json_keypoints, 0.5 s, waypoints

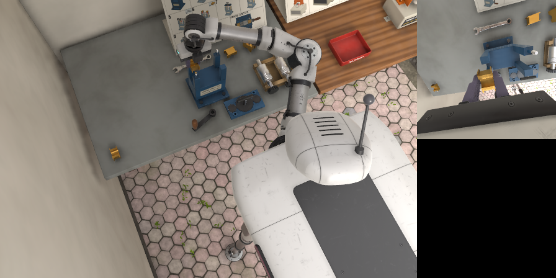R 729 110 246, 4 6 -100, 0 -100 -6, 29. Base. Camera -6 351 1587, 31 -12 -94, -39 -92 -1
{"arm": {"points": [724.1, 102.8, 365.4, 729.0, 134.3, 247.1, 728.7, 85.6, 244.2]}, "base": [0.0, 0.0, 0.000]}

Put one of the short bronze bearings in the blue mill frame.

{"arm": {"points": [727.4, 102.5, 337.9, 731.5, 119.9, 218.8, 731.4, 99.7, 217.5]}}
